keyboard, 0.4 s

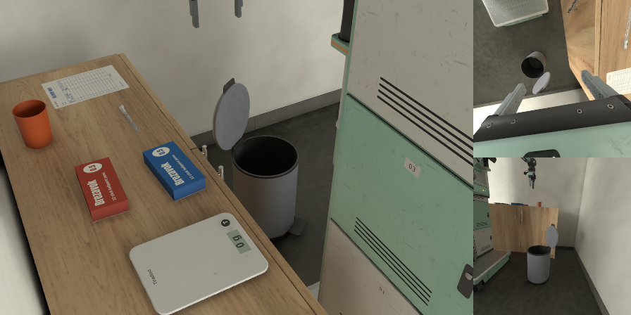R -60 584 1291, 0 100 0, -88 0 -47, 110. Camera 1589, -1 63 78, 100 2 0

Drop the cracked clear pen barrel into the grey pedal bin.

> a9 f2 s7 x40
